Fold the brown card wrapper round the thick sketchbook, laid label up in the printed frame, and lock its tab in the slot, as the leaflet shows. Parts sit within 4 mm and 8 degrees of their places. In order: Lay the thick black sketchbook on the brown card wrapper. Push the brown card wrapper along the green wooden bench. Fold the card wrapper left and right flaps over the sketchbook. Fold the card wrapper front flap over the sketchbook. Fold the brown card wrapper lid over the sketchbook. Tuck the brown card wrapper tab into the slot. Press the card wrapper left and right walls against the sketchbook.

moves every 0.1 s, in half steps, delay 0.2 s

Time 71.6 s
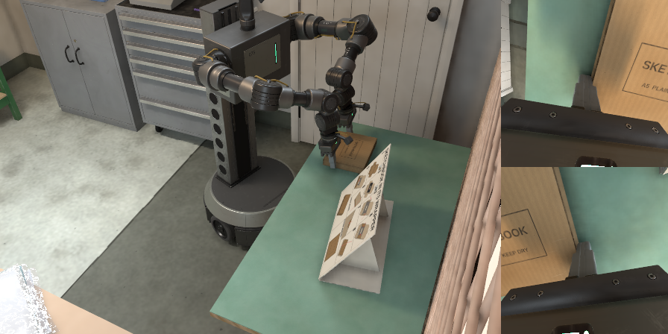C540 R560823621513598487457494410000e496733617 L585824674521598505457514411000e597723715

R497500492 L504500511
R496500489 L504500511
L503500508
hold
hold
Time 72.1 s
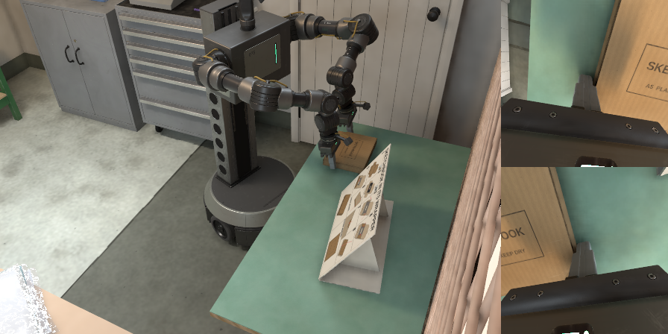C540 R560823620514598488457495410000e495733616 L586824676521598504457512410000e598723716

hold
hold
hold
R499498502 L499498502
L499496502
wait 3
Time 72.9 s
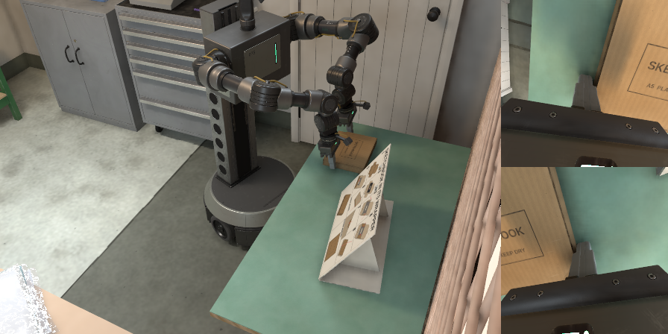C540 R559823620514598488457495410000e495733616 L586823676521598504457512410000e598723717

R483490495497500492500 L493492517497500501500
R466478488496500485500 L486478533495500502500
R451456483493500480500 L481456549493500501500
R450438485493500480540 L480438548493500501540
R459422489493498480540 L483424539494500504540e512438549
